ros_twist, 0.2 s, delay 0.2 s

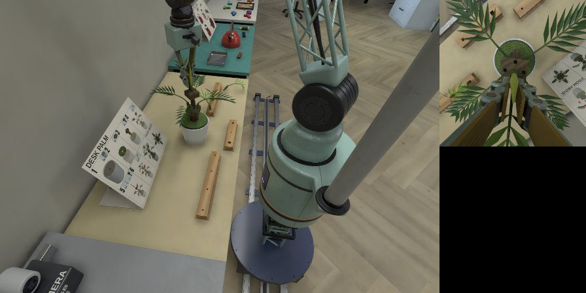R 521 -304 1059, 0 -3 -100, 72 69 -2, 11. Base. Camera 251 574 1583, 9 -68 -72, -99 -15 2

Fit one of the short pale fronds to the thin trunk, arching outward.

twist: {linear: {x: 0.001, y: -0.001, z: -0.022}, angular: {x: 0.00, y: 0.00, z: 0.00}}
gripper: {position: 0.000}
cmd_vel: {linear: {x: 0.000, y: 0.000}, angular: {z: 0.00}}
